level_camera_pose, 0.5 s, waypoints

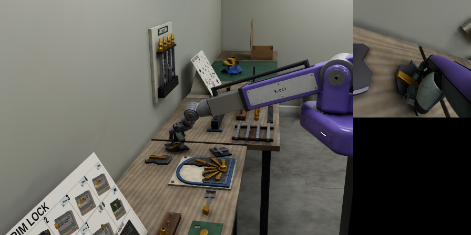R -25 704 1662, 0 100 -1, -58 1 81, 0, tips 17 34 105, 19 60 103, 7 32 70, -8 29 64, -17 31 56. Base. Camera 716, -1 32 95, 100 4 0
R494676665500600499442501581000t500500500i500500500m500500500r500500500l500500500 B500500500

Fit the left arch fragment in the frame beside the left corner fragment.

R494664665500600500441500581000t503517489i503486491m500500501r500500499l501500501
